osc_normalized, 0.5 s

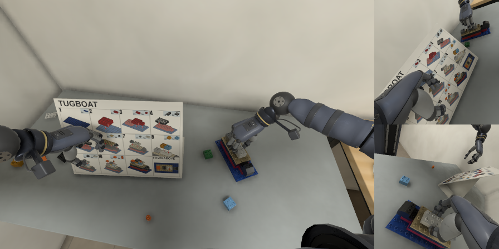R 432 -252 76, -2 3 -100, -17 99 3, 25, tips 15 26 125, 24 66 126, 6 67 125, -10 43 56, -22 42 51. L 406 242 193, 0 0 -100, -77 64 0, 43, tips 15 -18 124, 24 -76 125, 7 -76 125, -10 -41 66, -21 -39 60. Base. Camera 122 -9 666, 60 -8 -79, -13 -99 0

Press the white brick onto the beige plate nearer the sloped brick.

[0.000, 0.001, -0.057, 0.000, 0.000, 0.000, 0.78, 0.000, 0.000, 0.000, 0.000, 0.000, 0.000, 0.000, 0.000, 0.000, 0.000, 0.000, 0.000, 0.000, 0.000, 0.000, 0.000, 0.000, 0.000, 0.000, 0.000, 0.000, 0.10, 0.000, 0.000, 0.000, 0.000, 0.000, 0.000, 0.000, 0.000, 0.000, 0.000, 0.000, 0.000, 0.000, 0.000, 0.000, 0.000, 0.000, 0.000]
